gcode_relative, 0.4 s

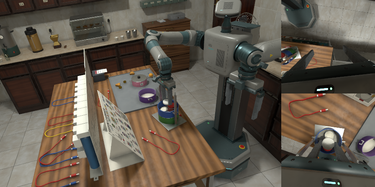R 606 65 153, -2 0 -100, 0 -100 0, 53. L 507 502 305, 0 0 -100, 0 100 0, 128. Base. Camera 1219 963 915, -37 -76 -53, -86 49 -11

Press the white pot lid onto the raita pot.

T1 G91 G1 X8.6 Y0.5 Z-7.1 A0.0 B0.0 C0.0 S42.7
T2 G91 G1 X0.3 Y-0.3 Z0.0
